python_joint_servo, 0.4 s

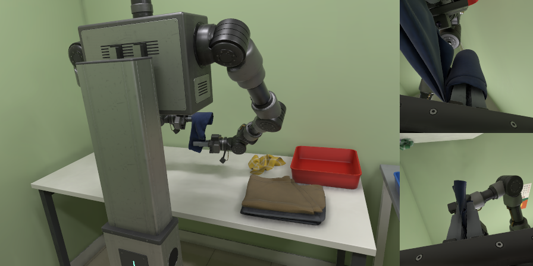R joints 42 15 -82 56 -28 58 14, 440 46 187, -23 97 6, -97 -22 -14, 4. L joints 10 10 -6 101 -72 0 168, 457 16 310, 22 -97 -6, 80 15 57, 4. Torso joints 932. Base. Camera -715 -499 636, 87 39 -30, 39 -92 -8
right.servo_j([0.735, 0.270, -1.430, 0.981, -0.497, 1.012, 0.251])
right.gripper.move(0.004)
left.servo_j([0.177, 0.166, -0.101, 1.769, -1.250, 0.007, 2.925])
left.gripper.move(0.004)
torso.move(0.932)
base.move(0.000, 0.000, 0.000)

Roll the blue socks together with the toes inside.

right.servo_j([0.808, 0.227, -1.510, 0.871, -0.383, 1.101, 0.066])
right.gripper.move(0.000)
left.servo_j([0.181, 0.183, -0.124, 1.771, -1.227, 0.020, 2.892])
left.gripper.move(0.000)
